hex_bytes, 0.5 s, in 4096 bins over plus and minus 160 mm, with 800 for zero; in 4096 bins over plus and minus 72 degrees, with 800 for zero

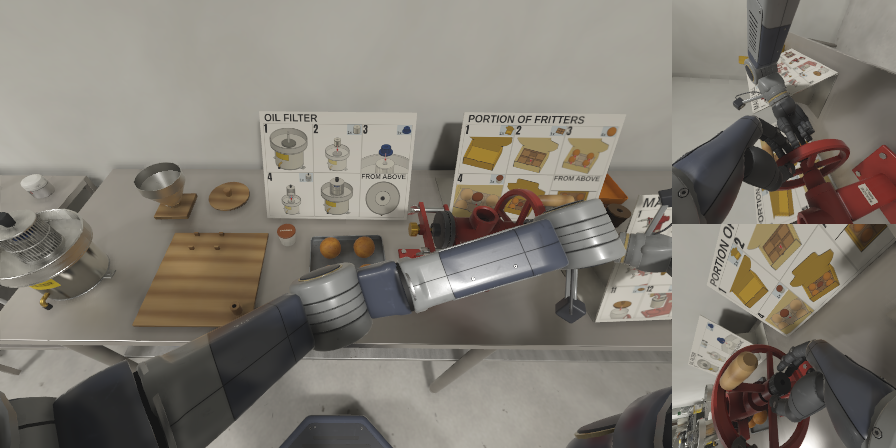R 424 488 389, -99 8 12, 15 61 78, 37, tips 15 21 124, 24 73 125, 6 73 125, -10 41 64, -22 40 56. L 390 422 330, 1 73 68, -100 0 1, 12, tips 15 -33 124, 23 -60 125, 6 -61 125, -10 -43 56, -22 -42 51. Base. Head 0 50. Camera 1478, 0 77 64, 100 0 0

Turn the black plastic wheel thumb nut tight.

7EC8197FE7EE8963FD9EA8008008008008008008008008008017F38158097FF8127FD803804800800800FFF7F3801800800800800800800800800800800800800800800800800800800
